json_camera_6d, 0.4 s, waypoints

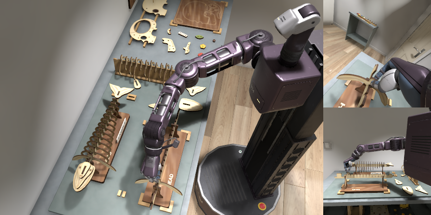R -17 271 1180, 16 66 74, -33 74 -59, 0, tips 14 33 104, 14 44 106, 6 38 53, -9 36 47, -19 35 43. Base. Camera 1289, 0 -58 -81
{"arm": {"position": [-0.017, 0.271, 1.180], "rotation": [0.931, 0.152, -0.332, -0.331, 0.737, -0.589], "gripper": 0.000, "thumb": [0.014, 0.033, 0.104], "index": [0.014, 0.044, 0.106], "middle": [0.006, 0.038, 0.053], "ring": [-0.009, 0.036, 0.047], "little": [-0.019, 0.035, 0.043]}, "base": [0.000, 0.000, 0.000]}

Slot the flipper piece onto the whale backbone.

{"arm": {"position": [-0.018, 0.277, 1.191], "rotation": [0.935, 0.145, -0.323, -0.318, 0.745, -0.586], "gripper": 0.000, "thumb": [0.017, 0.051, 0.096], "index": [0.018, 0.025, 0.097], "middle": [0.006, 0.038, 0.053], "ring": [-0.008, 0.035, 0.048], "little": [-0.018, 0.034, 0.043]}, "base": [0.000, 0.000, 0.000]}
